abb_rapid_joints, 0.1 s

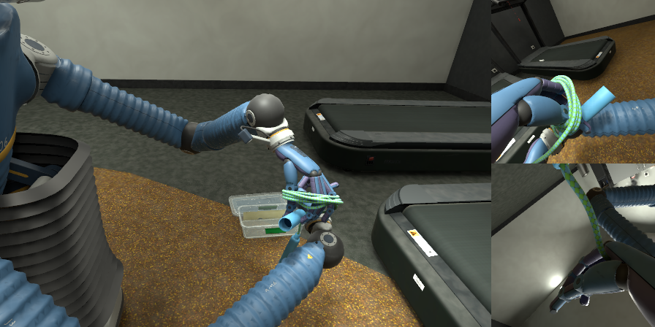R joints 68 19 -43 81 -40 49 -2, 904 92 537, 64 73 22, -76 63 12, 10, tips 15 5 143, 19 32 126, 5 28 113, -9 24 107. L joints 82 21 -51 109 52 -73 40, 763 -118 585, -11 -37 -92, -84 54 -11, 24, tips 18 -28 145, 26 -67 142, 7 -67 142, -9 -103 138. Torso joints 22. Camera 586 -652 1001, 11 87 -47, 99 -11 4
T_ROB_R: MoveAbsJ [67.9,19.3,-43.2,81.2,-40.0,49.3,-2.3], vmax, fine, tool0;
T_ROB_R: g_MoveTo 10.4;
T_ROB_R: Set_thumb [15.2,4.6,143.4];
T_ROB_R: Set_index [18.9,32.5,126.2];
T_ROB_R: Set_middle [4.6,27.6,112.9];
T_ROB_R: Set_ring [-8.5,24.3,106.6];
T_ROB_L: MoveAbsJ [82.3,20.6,-50.6,108.8,51.9,-73.3,40.2], vmax, fine, tool0;
T_ROB_L: g_MoveTo 23.7;
T_ROB_L: Set_thumb [17.5,-28.0,145.2];
T_ROB_L: Set_index [26.3,-66.7,141.7];
T_ROB_L: Set_middle [6.9,-66.7,142.1];
T_ROB_L: Set_ring [-9.4,-103.4,138.1];
Set_torso [22.3];

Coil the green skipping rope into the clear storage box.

T_ROB_R: MoveAbsJ [68.6,19.2,-42.4,77.6,-39.1,52.2,-3.4], vmax, fine, tool0;
T_ROB_R: g_MoveTo 9.5;
T_ROB_R: Set_thumb [14.9,4.4,143.1];
T_ROB_R: Set_index [18.9,32.9,126.2];
T_ROB_R: Set_middle [3.7,26.4,112.2];
T_ROB_R: Set_ring [-8.5,24.2,106.5];
T_ROB_L: MoveAbsJ [82.8,23.3,-53.0,111.7,54.9,-80.1,40.9], vmax, fine, tool0;
T_ROB_L: g_MoveTo 9.0;
T_ROB_L: Set_thumb [20.7,-55.3,142.1];
T_ROB_L: Set_index [23.2,-51.3,136.4];
T_ROB_L: Set_middle [6.0,-53.2,137.6];
T_ROB_L: Set_ring [-10.5,-105.7,137.6];
